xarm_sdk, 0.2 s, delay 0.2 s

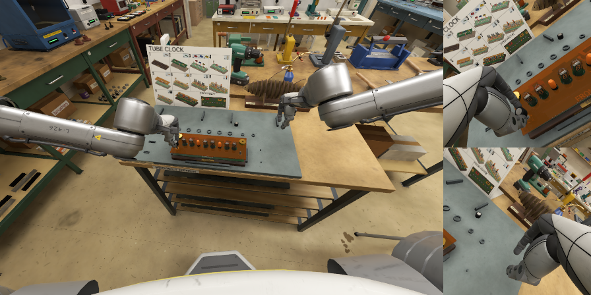R 567 -262 160, 0 0 -100, 100 -1 0, 12, tips 15 31 134, 16 70 135, 7 47 80, -11 44 72. L 548 142 105, 0 0 -100, -98 18 0, 5, tips 16 -35 134, 17 -65 135, 7 -49 68, -11 -46 60. Base. Head -4 50. Camera 132 -6 549, 64 -5 -77, -7 -100 0
right.set_servo_cartesian([567.2, -261.8, 159.9, 180.0, 0.0, 89.5])
right.set_gripper_position(96)
right.move_thumb(15.3, 30.9, 134.3)
right.move_index(16.2, 70.4, 135.4)
right.move_middle(6.9, 47.2, 79.8)
right.move_ring(-10.7, 43.7, 71.5)
left.set_servo_cartesian([547.8, 142.2, 104.6, 179.8, -0.3, -100.7])
left.set_gripper_position(44)
left.move_thumb(16.1, -35.3, 133.6)
left.move_index(16.7, -65.3, 135.2)
left.move_middle(7.2, -48.5, 67.7)
left.move_ring(-10.9, -46.3, 60.2)
base.move(0.0, 0.0, 0.0)
head.move(-4.1, 49.8)

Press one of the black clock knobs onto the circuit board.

right.set_servo_cartesian([567.5, -261.9, 159.8, 180.0, 0.0, 89.5])
right.set_gripper_position(94)
right.move_thumb(15.6, 30.9, 134.3)
right.move_index(16.0, 70.6, 135.6)
right.move_middle(6.6, 46.5, 80.3)
right.move_ring(-10.6, 43.7, 71.6)
left.set_servo_cartesian([548.2, 144.1, 98.2, 180.2, -0.2, -101.2])
left.set_gripper_position(0)
left.move_thumb(18.1, -50.5, 128.6)
left.move_index(18.9, -49.4, 129.8)
left.move_middle(7.1, -48.3, 67.4)
left.move_ring(-10.9, -45.9, 60.4)
